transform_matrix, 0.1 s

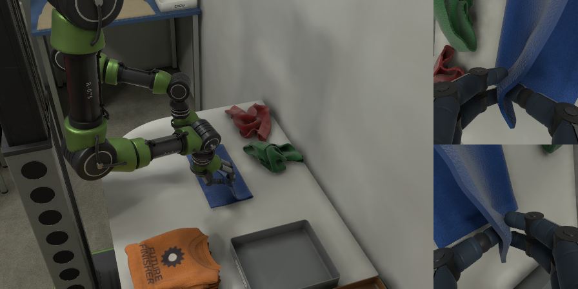R 415 -105 95, 61 7 -79, 79 -16 59, 0, tips 0 -8 142, 12 7 144, -12 7 144. L 408 100 96, 60 -7 -80, -80 -16 -59, 0, tips 0 4 140, 12 -6 144, -12 -6 144. Base. Camera 61 -1103 1152, 23 72 -65, 95 -30 0
right matrix: 0.089 0.790 0.606 0.415 0.985 -0.162 0.065 -0.105 0.150 0.591 -0.793 0.095; gripper: 0.000; thumb: 0.000 -0.008 0.142; index: 0.012 0.007 0.144; middle: -0.012 0.007 0.144
left matrix: 0.088 -0.795 0.600 0.408 -0.985 -0.160 -0.067 0.100 0.149 -0.585 -0.797 0.096; gripper: 0.000; thumb: 0.000 0.004 0.140; index: 0.012 -0.006 0.144; middle: -0.012 -0.006 0.144
base: 0.000 0.000 0.000

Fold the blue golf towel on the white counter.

right matrix: 0.085 0.774 0.627 0.398 0.985 -0.162 0.066 -0.105 0.153 0.612 -0.776 0.078; thumb: 0.000 0.014 0.128; index: 0.012 -0.011 0.135; middle: -0.012 -0.011 0.135
left matrix: 0.084 -0.777 0.623 0.390 -0.984 -0.164 -0.073 0.099 0.159 -0.607 -0.779 0.079; thumb: 0.000 -0.015 0.128; index: 0.012 0.011 0.135; middle: -0.012 0.011 0.135
